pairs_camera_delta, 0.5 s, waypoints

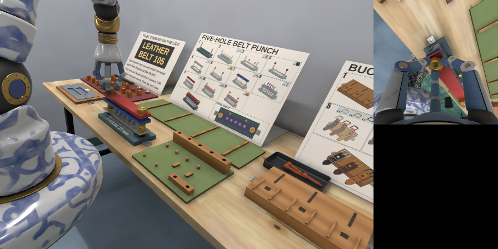R -270 -131 814, -11 89 44, 95 23 -22, 23, tips 0 -19 146, 17 10 145, -18 8 146. Base. Camera 386, 10 -89 -44

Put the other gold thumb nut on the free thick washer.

position x=+2 y=+0 z=+1 rotation rx=-2.9 ry=+27.2 rz=+13.1 grip=+3 thumb thumb_x=+0 thumb_y=-2 thumb_z=+0 index index_x=+1 index_y=+0 index_z=+0 middle middle_x=-2 middle_y=+1 middle_z=+1 | base forward=+0 left=+0 turn_left=+0.0
